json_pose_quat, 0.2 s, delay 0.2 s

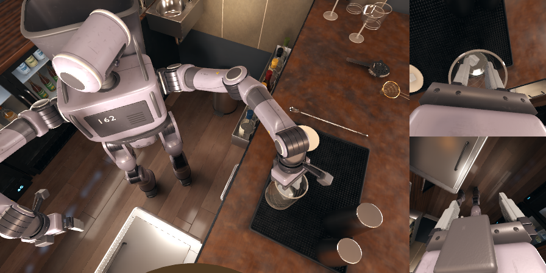R 477 -251 1138, 0 0 -100, 0 -100 0, 94. L 600 445 1232, 30 10 -95, 33 -94 1, 36. Camera 714 173 1924, -46 12 -88, 32 95 -4
{"right": {"position": [0.477, -0.251, 1.138], "rotation": [0.000, -1.000, 0.000, 0.000], "gripper": 0.094}, "left": {"position": [0.600, 0.445, 1.232], "rotation": [0.023, -0.973, -0.165, -0.160], "gripper": 0.036}}

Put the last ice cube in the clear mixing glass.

{"left": {"position": [0.592, 0.443, 1.277], "rotation": [0.034, -0.963, -0.162, -0.212]}}
